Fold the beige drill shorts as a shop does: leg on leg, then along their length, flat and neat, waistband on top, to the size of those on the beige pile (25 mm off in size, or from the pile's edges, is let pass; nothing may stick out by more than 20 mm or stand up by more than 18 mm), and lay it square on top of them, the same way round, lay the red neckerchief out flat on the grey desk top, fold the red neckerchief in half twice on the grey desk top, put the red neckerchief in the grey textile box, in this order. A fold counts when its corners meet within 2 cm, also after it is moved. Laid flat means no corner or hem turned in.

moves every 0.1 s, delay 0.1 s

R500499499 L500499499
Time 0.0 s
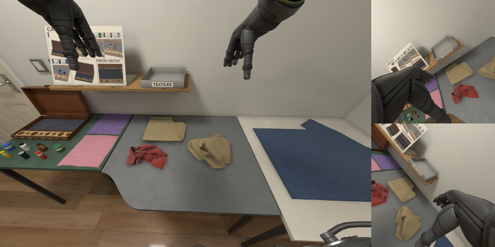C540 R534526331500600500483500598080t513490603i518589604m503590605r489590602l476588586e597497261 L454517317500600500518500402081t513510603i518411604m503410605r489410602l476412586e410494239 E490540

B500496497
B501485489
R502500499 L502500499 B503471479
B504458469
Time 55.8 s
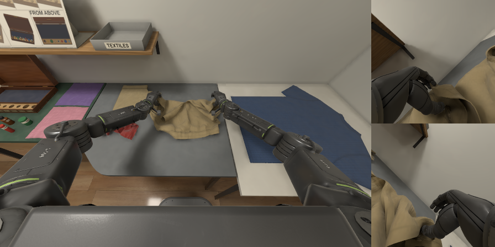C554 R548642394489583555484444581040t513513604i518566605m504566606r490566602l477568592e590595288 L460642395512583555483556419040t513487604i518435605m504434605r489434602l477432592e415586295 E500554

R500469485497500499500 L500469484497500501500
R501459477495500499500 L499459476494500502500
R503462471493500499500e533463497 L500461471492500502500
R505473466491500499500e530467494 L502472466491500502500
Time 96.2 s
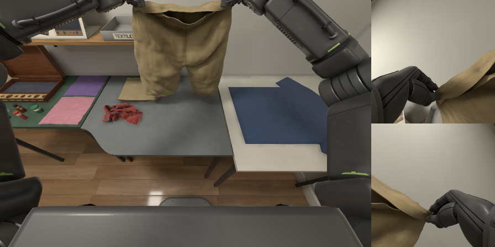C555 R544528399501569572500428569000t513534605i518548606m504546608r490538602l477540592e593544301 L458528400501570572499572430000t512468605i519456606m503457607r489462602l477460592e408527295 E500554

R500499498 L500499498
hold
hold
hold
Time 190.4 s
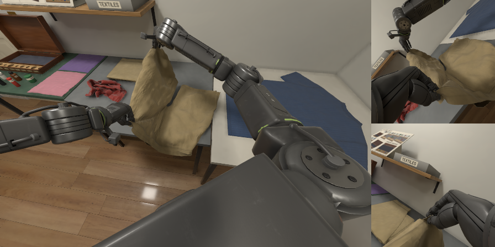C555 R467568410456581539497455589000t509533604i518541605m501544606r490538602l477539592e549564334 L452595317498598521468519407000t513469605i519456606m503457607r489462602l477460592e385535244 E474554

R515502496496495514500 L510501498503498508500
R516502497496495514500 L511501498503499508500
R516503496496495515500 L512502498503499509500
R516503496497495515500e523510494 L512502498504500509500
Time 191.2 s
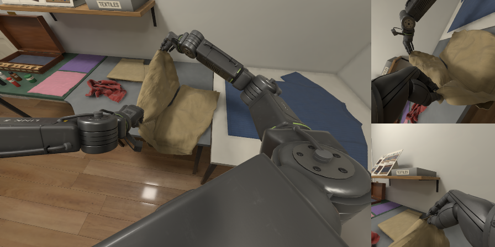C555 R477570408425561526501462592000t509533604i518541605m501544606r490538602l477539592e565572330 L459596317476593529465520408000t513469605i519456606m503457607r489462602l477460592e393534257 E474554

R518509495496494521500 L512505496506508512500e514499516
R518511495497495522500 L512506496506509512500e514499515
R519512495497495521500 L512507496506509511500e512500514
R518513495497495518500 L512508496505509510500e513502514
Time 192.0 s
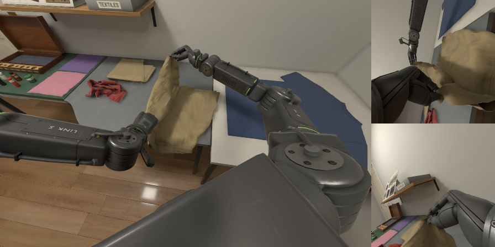C555 R490578405404526513505471596000t509533604i518541605m501544606r490538602l477539592e582577322 L468601316462581545445519419000t513468605i519456606m503457607r489462602l477460592e404535269 E474554

R518514494 L511509496
R519515494498499501500 L511509496500501501500
R519516493 L511509496
R519516493498500500500 L511509496
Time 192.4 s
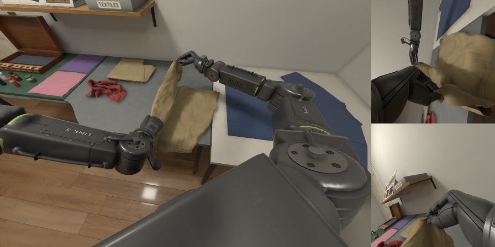C555 R496583404404524512505473596000t509533604i518541605m501544606r490538602l477539592e586573321 L471604315462580546444519419000t513468605i519456606m503457607r489462602l477460592e407537272 E474554

R518516494 L511510496499500501500
R517517494498501500500 L510510496
R517517495498501500500 L510510496e514504510
R517518494498501500500 L510510496e513504509
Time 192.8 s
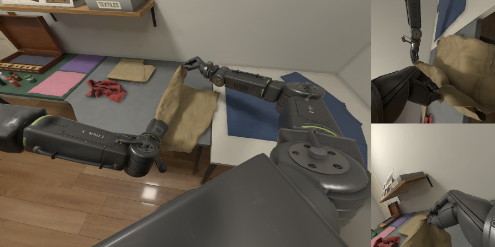C555 R504590402404524512506475597000t509533604i518541605m501544606r490538602l477539592e591571318 L475608314461580545444517419000t513468605i519456606m503457607r489462602l477460592e412541276 E474554

R517517495498501500500 L509510496499500500500e516499509
R517517495498501499500 L509510496e518496509
R516517495498502499500 L509509496499500500500e519494509
R516517495498502499500 L508509496499500500500e519496508
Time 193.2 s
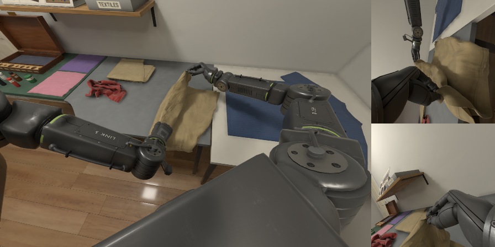C555 R509595401404525512507477597000t509533604i518541605m501544606r490538602l477539592e593570317 L478612313461581544444517419000t513468605i519456606m503457607r489462602l477460592e416541279 E474554

R515517495497503500500 L508509497498499500500e515499507
R513515496 L507508497e514500506
R508510497498502499500 L505505497e510500504
R504504498 L502502498
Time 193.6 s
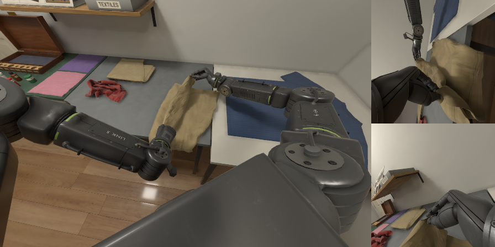C555 R514601400404525514509480598000t509533604i518541605m501544606r490538602l477539592e595571315 L481615312460581542444515418000t513468605i519456606m503457607r489462602l477460592e422540281 E474554

hold
hold
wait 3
R498498497
hold
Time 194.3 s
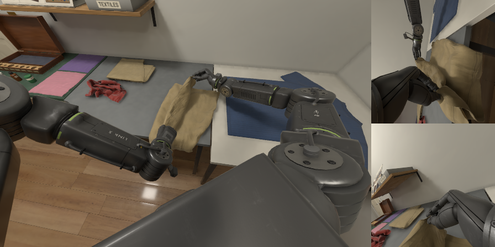C555 R515602400405527515510481598000t509533604i518541605m501544606r490538602l477539592e596572314 L481615312460582542444515418000t513468605i519456606m503457607r489462602l477460592e423539282 E474554

hold
hold
hold
R505502498500500499500 L503502498e506497503
R511506497499501496500 L506504497499500501500e513496505
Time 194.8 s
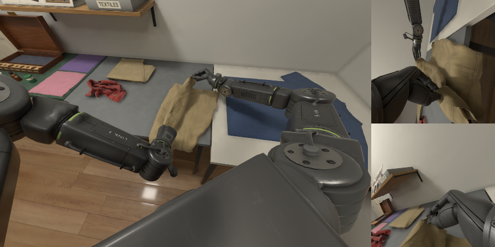C555 R515602399405527515510481598000t509533604i518541605m501544606r490538602l477539592e596572314 L482615312460582542444515418000t513468605i519456606m503457607r489462602l477460592e424539282 E474554

R516509495498502494500 L509506496e519496506
R518511495497502493500 L511507496e521497506
R520512494497502492500t508535480 L512507496e522497506
R521512494497502492500 L512507495499500500500e523496506
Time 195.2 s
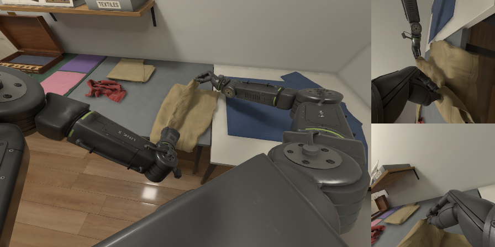C555 R521606399407533516511483598000t509533604i518541605m501544606r490538602l477539592e598570312 L485617311459582541444514418000t513468605i519456606m503457607r489462602l477460592e429538284 E474554

R522513494497502491500 L513508495e524497506
R522514494497502491500 L513509495499500501500e523499506
R522514494497503491500 L514509495499501501500e522500505
R522514494497503491500 L514509495e522501504
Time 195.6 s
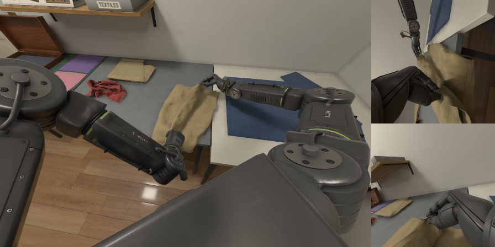C555 R529612397412544517511485598000t509533604i518541605m501544606r490538602l477539592e602568310 L489621310459582540444513418000t513468605i519456606m503457607r489462602l477460592e437538286 E474554

R522513494497502491500 L514508495499500500500e522502503
R522513494497502491500 L513508495499500500500e519502503
R521512495497502492500 L512508496499500501500e517502503
R519512495497502492500 L511508496e518504502
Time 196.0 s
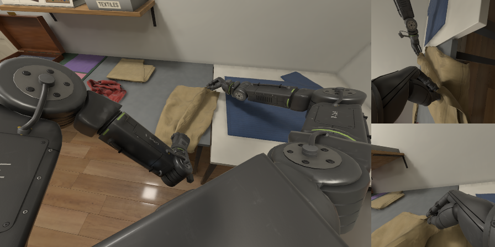C555 R537617396417553518513488598000t509533604i518541605m501544606r490538602l477539592e604566307 L494624309459582540444511418000t513468605i519456606m503457607r489462602l477460592e445538287 E474554

R517511495497502493500 L510507496499500501500e514503502
R515510495498502494500 L509506496e513505501
R510506496499502496500 L506503497e508503501
hold
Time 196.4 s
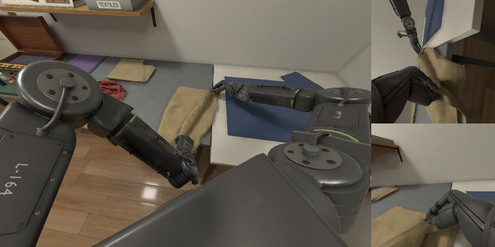C555 R544622394423561518514490598000t509533604i518541605m501544606r490538602l477539592e606565306 L498627308458582539444510418000t513468605i519456606m503457607r489462602l477460592e451540288 E474554

R500499498500500499500
hold
hold
hold
